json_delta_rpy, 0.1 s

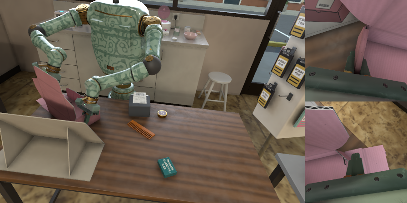R 524 -160 95, 47 -12 -87, -23 -97 1, 0. L 570 128 26, 43 -8 -90, -21 -98 -1, 9. Base. Camera 1089 694 686, -76 -30 -57, -42 90 8

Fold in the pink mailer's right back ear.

{"right": {"position": {"x": 3.3, "y": -0.7, "z": -1.8}, "rotation": {"roll": -0.2, "pitch": -0.4, "yaw": -0.2}}, "left": {"grip": 0.00}}
